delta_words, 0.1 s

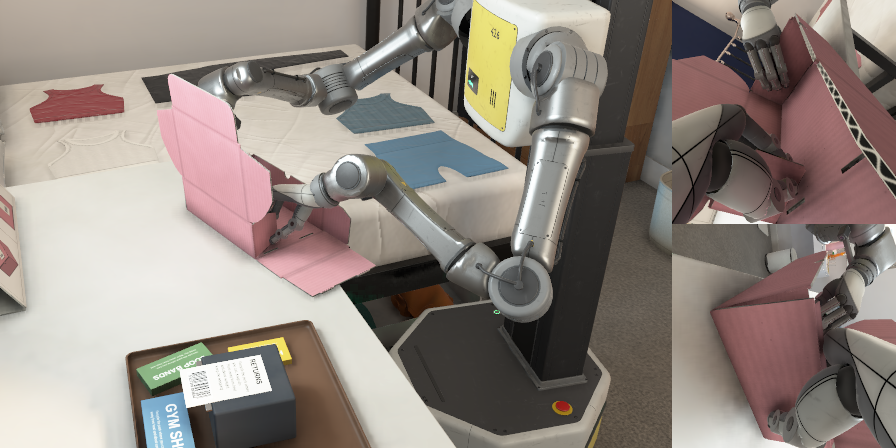R -263 763 1437, -48 73 -50, 69 -4 -72, 4, tips 17 41 133, 24 62 134, 7 62 134, -11 61 132. L -115 777 1259, -44 89 -16, 74 25 -63, 0, tips 18 -49 131, 25 -61 136, 8 -60 136, -11 -61 131. Base. Camera 1578, 0 51 86, 100 -1 0

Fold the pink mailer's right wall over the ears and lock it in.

R down 11 tipnear 1 tipright 1 close 4t496510497i499491497m500495498r500496498 L up 1 tipaway 0t513472485i496522490m498512494r500505497 B500500500
